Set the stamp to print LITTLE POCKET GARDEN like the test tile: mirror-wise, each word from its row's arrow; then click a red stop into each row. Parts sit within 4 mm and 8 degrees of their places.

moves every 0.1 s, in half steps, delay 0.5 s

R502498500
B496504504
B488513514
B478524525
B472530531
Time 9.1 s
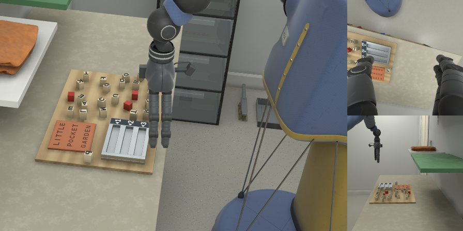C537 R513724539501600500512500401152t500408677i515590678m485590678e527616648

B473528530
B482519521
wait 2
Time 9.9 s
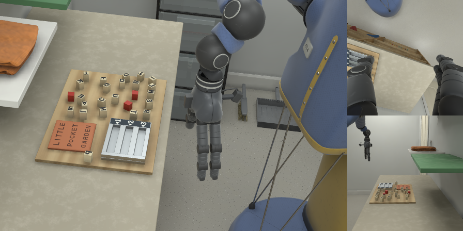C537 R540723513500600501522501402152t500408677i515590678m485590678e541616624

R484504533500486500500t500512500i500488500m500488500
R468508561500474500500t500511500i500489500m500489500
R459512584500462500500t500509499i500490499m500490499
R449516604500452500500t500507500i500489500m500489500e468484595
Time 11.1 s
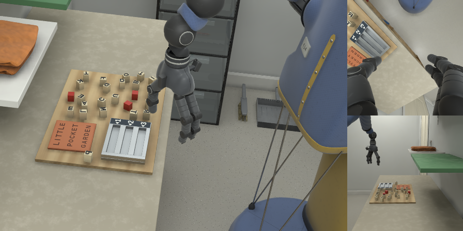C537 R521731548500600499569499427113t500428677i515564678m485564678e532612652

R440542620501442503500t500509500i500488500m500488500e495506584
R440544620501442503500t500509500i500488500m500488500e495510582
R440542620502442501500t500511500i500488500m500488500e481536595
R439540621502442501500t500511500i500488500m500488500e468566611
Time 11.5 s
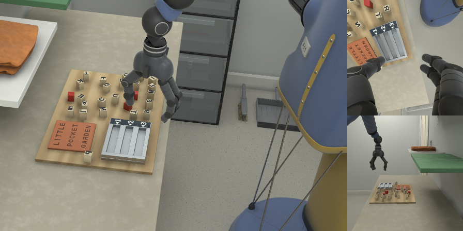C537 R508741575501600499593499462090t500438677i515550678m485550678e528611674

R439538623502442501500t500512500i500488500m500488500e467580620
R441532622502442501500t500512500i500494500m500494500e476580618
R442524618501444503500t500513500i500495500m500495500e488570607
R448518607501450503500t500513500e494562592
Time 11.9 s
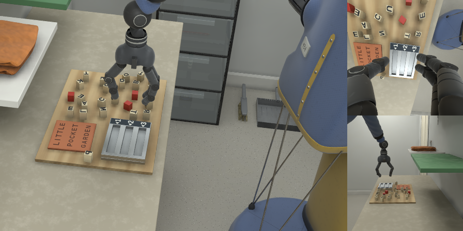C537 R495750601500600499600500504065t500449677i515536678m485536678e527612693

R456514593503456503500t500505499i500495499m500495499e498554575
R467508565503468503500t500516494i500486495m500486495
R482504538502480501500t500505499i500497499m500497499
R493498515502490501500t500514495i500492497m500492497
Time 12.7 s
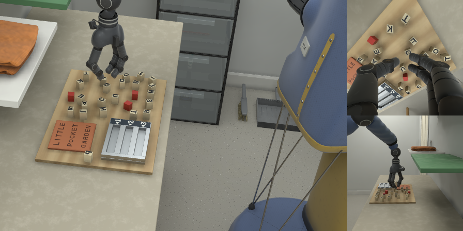C537 R473762645500600499573501569015t500478674i515516676m485516676e522637735

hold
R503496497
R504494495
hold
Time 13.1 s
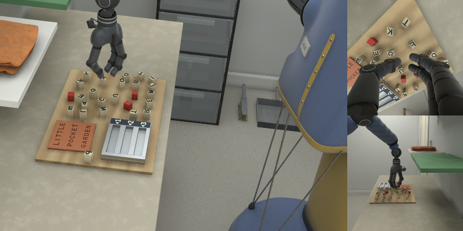C537 R473762646500600499571500571020t500478676i515521678m485521678e522637736

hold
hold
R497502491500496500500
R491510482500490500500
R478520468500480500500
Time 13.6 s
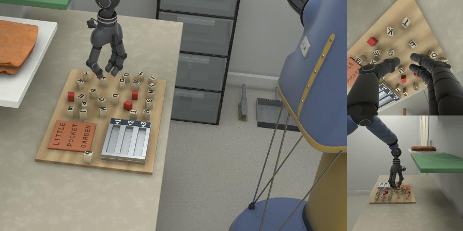C537 R473762646500600500571500571023t500476677i515522678m485522678e522637736

R469526459502474501500
R471524464502478501500
R482516476500486500500
R493504489499494502500
R501498496499498502500
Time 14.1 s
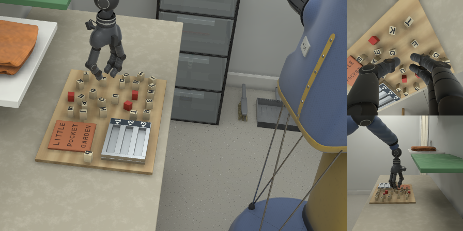C537 R472763644500600499569500573023t500476677i515522678m485522678e521637734

hold
hold
R503504499
R503512499e489526507
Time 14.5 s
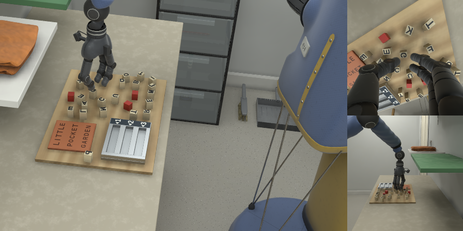C537 R465768637501600500557499582024t500476677i515522678m485522678e517639725

R500520500500498500500e486538510
R500524500e485540508
R502520501e488530505
R503514499
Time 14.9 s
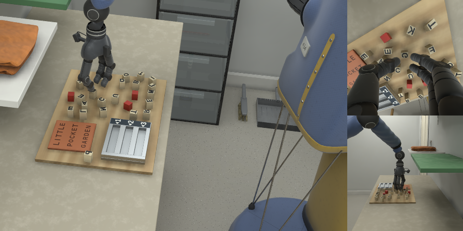C537 R465768637500600500556500583024t500476677i515522678m485522678e516640724

hold
hold
hold
Rt500505500i500495500m500495500
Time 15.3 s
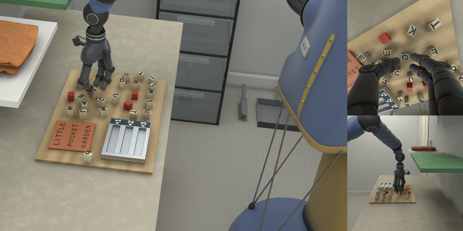C537 R465773637501600500555500583024t500476677i515522678m485522678e514645726

hold
Rt500505500
Rt500502499i500499500m500500499
Rt500504498i500497499m500499499
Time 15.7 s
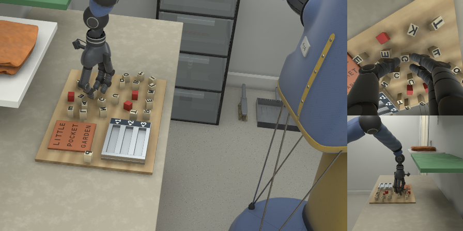C537 R465775637500600500555500583024t500476677i515522678m485522678e513647726

Rt500507497i500495498m500497499
R503488499i500494498
R503472497t500506498i500493497m500496499
R506452494500502500500i500492497
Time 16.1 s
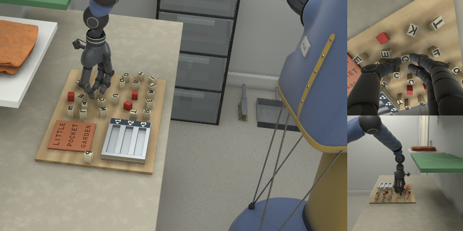C537 R465775637500600500555500583016t500480677i515520678m485518678e513647726

R509438490500506500500
R520442477501516498500
R536464457501532496500
R551484436502546492500e487504462
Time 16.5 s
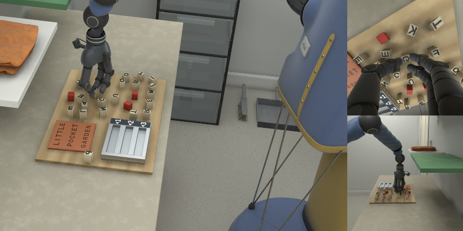C537 R465774637501600500555500583013t500482676i515520678m485516677e514647726

R565494420501558490500e481512452
R574498410501566490500e477520447
R578498409504570489500
R579498407505572489500e478518437
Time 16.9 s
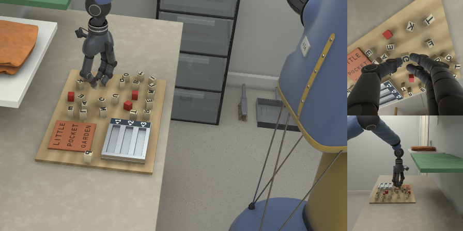C537 R468763634501600500562499578012t500482676i515520678m485514676e516642726

R577500407506570487500e487498427
R573498412506566487500e488502431
R564496421507560490500e486516445
R551498438505548491500
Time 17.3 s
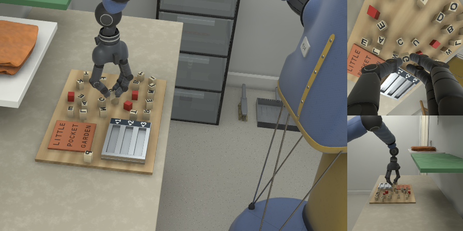C537 R482762617508600500589493544012t500482676i515520678m485514676e512643717

R534498458504532495500
R519498479501516496500
R509498492501506498500
hold
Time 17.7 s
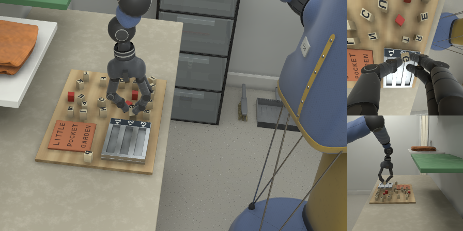C537 R498762598516599499599484496012t500482676i515520678m485514676e509644702

R503498499
hold
hold
R502498501501506498500e501496498
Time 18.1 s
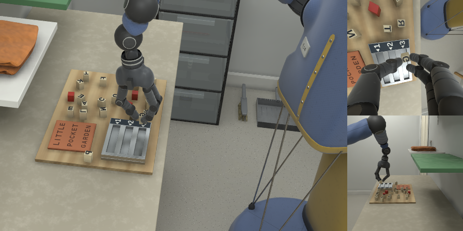C537 R504762590519598499595481475012t500482676i515520678m485514676e507647696

R504500501503514497500e503490497
R502502501503516497500e504490495
R502508501503512497500e502496494
R502520501e495510494
R502532501e491520495
R501530498e492518498
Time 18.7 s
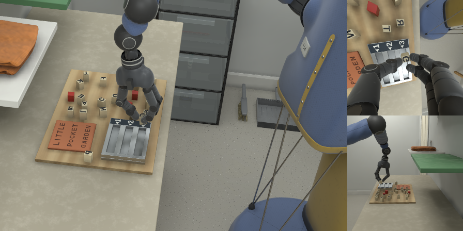C537 R504762590520598499595481474012t500482676i515520678m485514676e507647696

R501518498e494514498
R500510500
R497504501
R499504502500502506500
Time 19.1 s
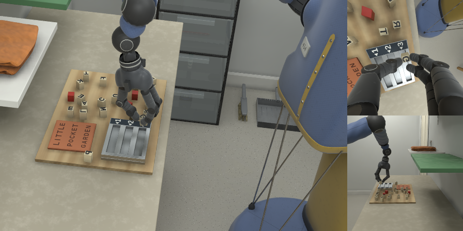C537 R504764591522598499591479465012t500482676i515520678m485514676e508646694

R506506500500502513500i500491497
R513506500502500520500
R513506500501498523500
R511502499501500517500
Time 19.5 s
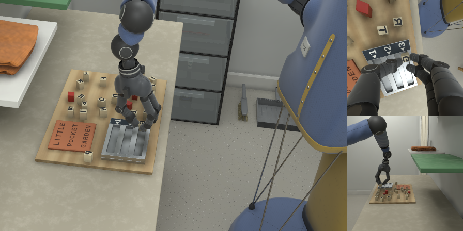C537 R504770591522598499591479465012t500482676i515520678m485514676e507648694

hold
hold
hold
hold
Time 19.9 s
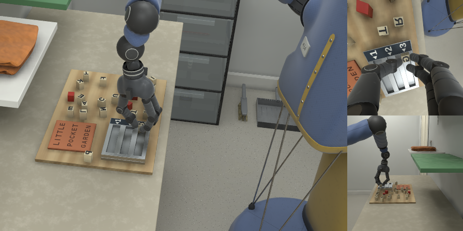C537 R504771591514599499593487465012t500482676i515520678m485514676e507647694

hold
R504498499
hold
hold
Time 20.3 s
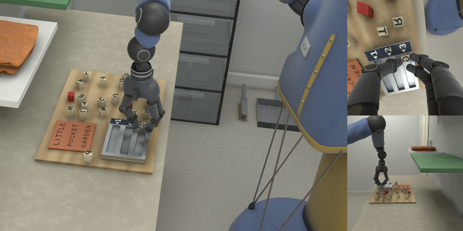C537 R505772592506600500593494465012t500482676i515519678m485514676e507646693

Rt500503499i500493498
Rt500501500i500498499
Rt500499500i500501500m500501500
Rt500498500i500503500m500502500
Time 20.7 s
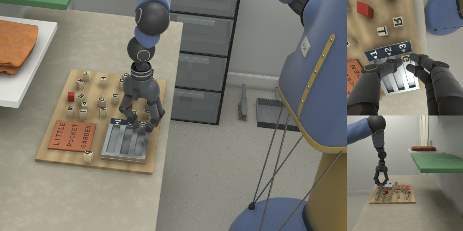C537 R505772592506600500593494465012t500482676i515519678m485514676e507646693

Rt500498500i500503500m500503500
Rm500503500
Ri500500499
Rt500499500i500499500m500502501
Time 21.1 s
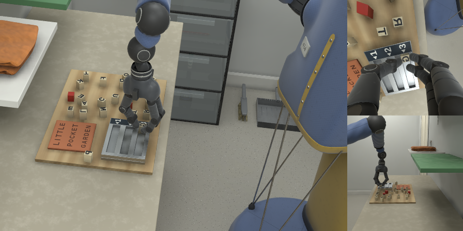C537 R505772592506600500593494465013t500481676i515520678m485514676e507646693

Rt500498500m500503501
R503486499m500504501
R502472501
R496466505500496500500t500499500m500503501
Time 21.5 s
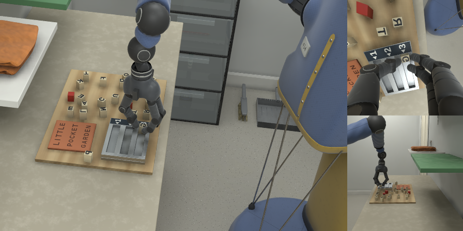C537 R505772592507600500593494465018t500479676i515523678m485517676e507646693

R484468512500492500500
R459480525499482502500e509484519
R435492541499472502500i500501500e508488528
R411498558499462504500e508490534
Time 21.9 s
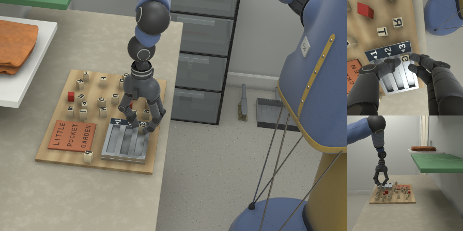C537 R505770592507600500593494465021t500477676i515522678m485520677e508646693

R395498568500456506500
R390498573500454506500
R390502571500454506500
R398508565500458506500e504500520
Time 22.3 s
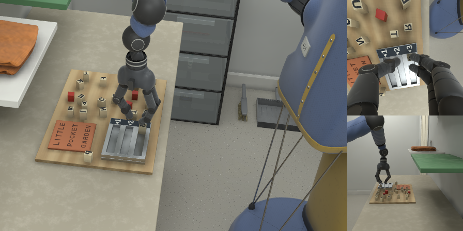C537 R499765596506600500596494474022t500477676i515522678m485522678e509642697

R414510555501462504500
R440508538501472504500
R464506522501484504500
R486502510
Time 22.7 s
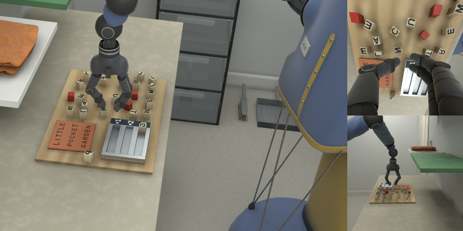C537 R476766610503600500600497505023t500477676i515522678m485522678e511639704

R497498503501498503500
hold
R503498497
hold
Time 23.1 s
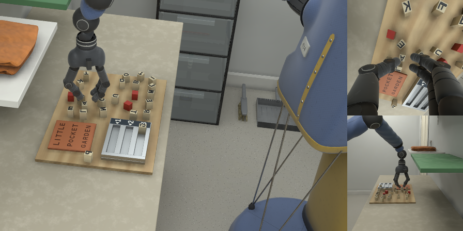C537 R460768621501600500596499529023t500477676i515522678m485522678e512639708

hold
hold
hold
hold
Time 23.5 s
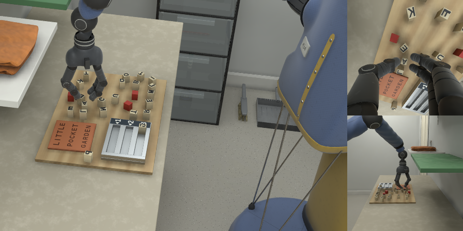C537 R458769622500600501595500531023t500477676i515522678m485522678e512639708

R501504498
R501512498498500499500
R503520499
R503522499
R501518498
R501512498e490526505
hold
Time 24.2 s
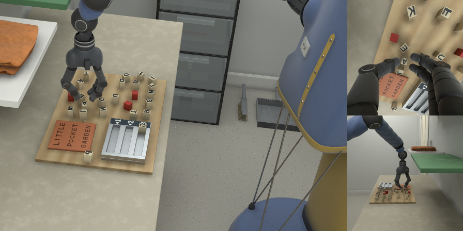C537 R458770622500600501595500531023t500477676i515522678m485522678e512640708

hold
hold
hold
R503498499
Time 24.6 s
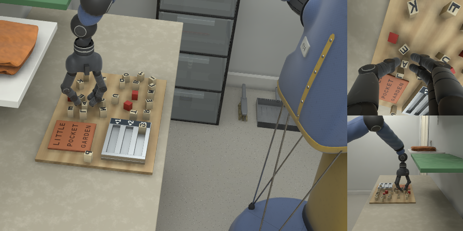C537 R458774622501600500595500531023t500477676i515522678m485522678e510643708

hold
R502498501
hold
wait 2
Rt500504500i500495500m500495500
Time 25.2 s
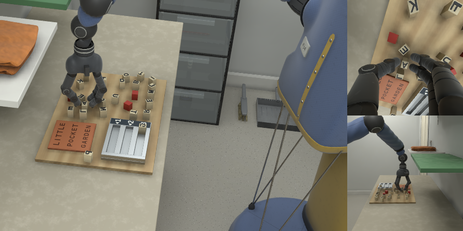C537 R458775622500600500595500531023t500477676i515522678m485522678e510645709

hold
Rt500504500i500495500
Rt500504500i500495500m500496500
Rt500502499i500498499m500498499
Rt500504499i500497499m500496499
Rt500506497i500496498m500494498
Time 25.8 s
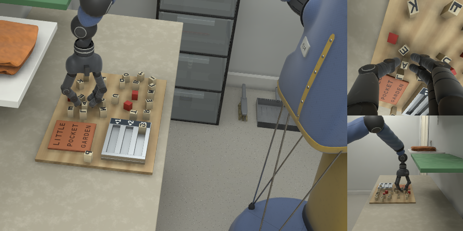C537 R458775622500600500595500531021t500477676i515522678m485521678e510645709

hold
R503488499t500506498i500496499m500493498
R503474499
R504458501500502500500i500499500
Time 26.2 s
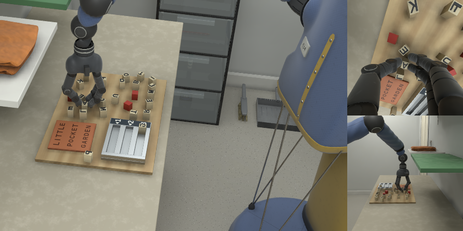C537 R458775622500600500595500531012t500482676i515516678m485517678e510645709

R505450504500504500500i500499500m500492497
R512456514500512500500
R524476530500524500500
R533494548500536500500
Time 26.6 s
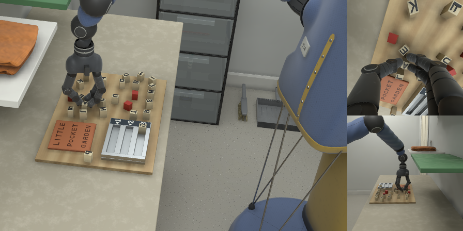C537 R458775622500600500595500531008t500484675i515512676m485517678e510645709

R539502558500544500500e513512565
R537500551500540500500
R527498535500528500500
R516502517500516500500
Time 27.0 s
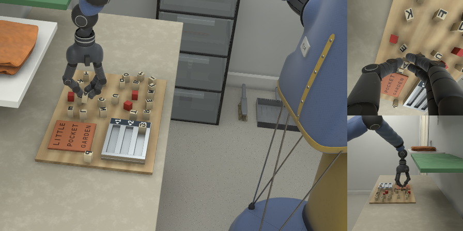C537 R459766623500600500596500527007t500484675i515510676m485517678e512641712

R506514506
R502524501
R501532498503500499500
R503532499
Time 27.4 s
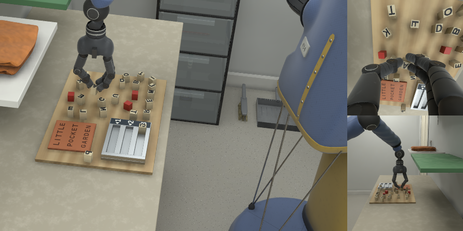C537 R466766634500600499600500499007t500484675i515510676m485517678e516642725

R503524499
R503514499
hold
hold
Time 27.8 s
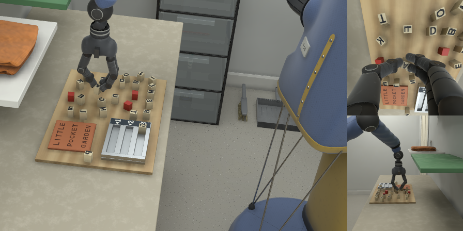C537 R468769637500600499600500492007t500484675i515510676m485517678e516644729

hold
hold
hold
R503496499
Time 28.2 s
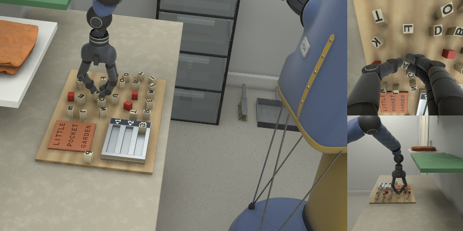C537 R468775637500600500600500492007t500484675i515510676m485517678e514648727

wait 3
Rt500502500m500495499
Rt500499500m500499500
Rt500499500i500502500m500502500
Rt500498499i500503500m500503499
Rt500497499i500505500m500504499
Rt500495500i500508501m500504500
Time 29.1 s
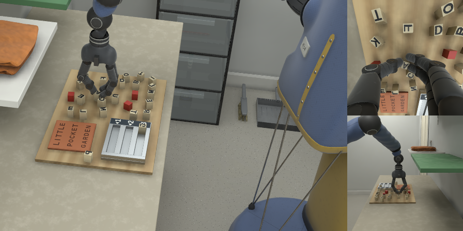C537 R468775637500600500600500492007t500484676i515510676m485517678e514648727

Ri500508501
Rt500497501i500507501
R503490499t500498501i500504501
R503478499
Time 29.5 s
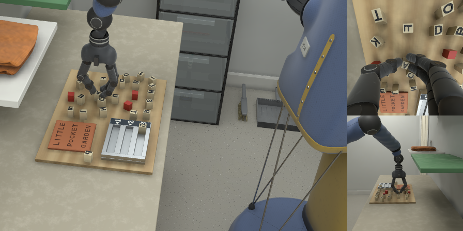C537 R468775637500600500600500492011t500482675i515512676m485519678e514648727

R503470499500496500500i500501501e506484502
R503468497500490500500e506482500
R504474495500476500500i500501500e506484495
R504486493500456500500e504488493
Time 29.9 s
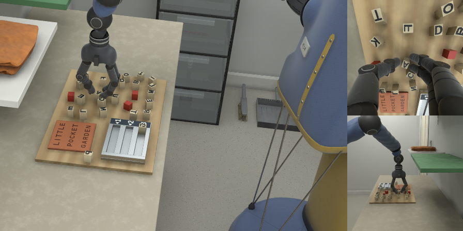C537 R468775637500600500600500492022t500477676i515521677m485522678e514648727

R505496491500434500500e502486488
R505498489500416500500e503482484
R505496489500412500500e499498491
R505496491502418501500e493516502
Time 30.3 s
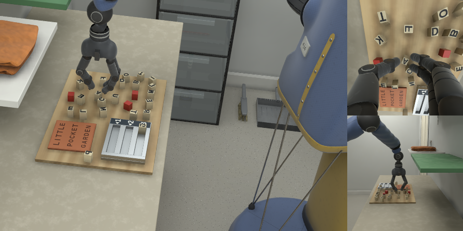C537 R468769637500600500600500497023t500476676i515522678m485522678e515644728

R504498493499434502500e494512500
R504498495500456500500
R504496495500476500500
hold
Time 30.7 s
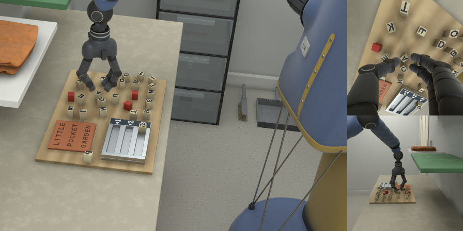C537 R468769635501600499588500547024t500476676i515523678m485522678e516640725

hold
hold
R502504501502510501500
R503512499502518501500
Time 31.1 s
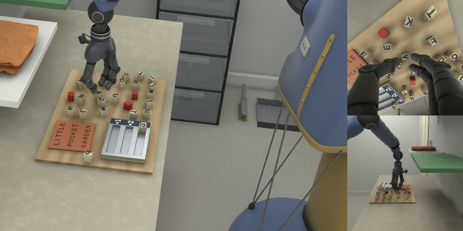C537 R469769634501600500562500579024t500476676i515523678m485522678e516641725

R503520499500516500500
R504522499500510500500
R504518499
R503512497
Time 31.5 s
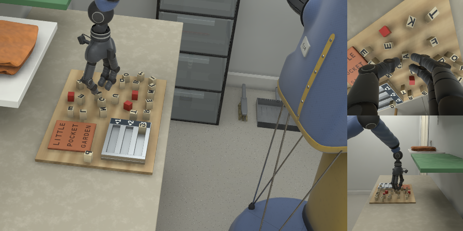C537 R469769634500600499561500580024t500476676i515523678m485522678e516640724

R501506498
hold
hold
hold
